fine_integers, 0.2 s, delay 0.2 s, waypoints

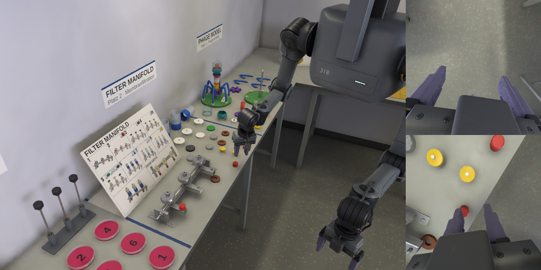R 271 -286 68, -9 -17 -98, -88 48 -1, 37. L 438 275 61, 0 0 -100, 0 -100 0, 94. Base. Camera 1116 437 904, -54 -63 -56, -76 65 0
27113,-28594,6835,15166,-25573,1542,3740,43779,27495,6146,31409,-2,-8,9400,0,0,0

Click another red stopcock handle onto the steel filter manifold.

18922,-33130,5883,15112,-25542,1553,3740,43766,27473,6135,31416,-2,1,9400,7,-4,3
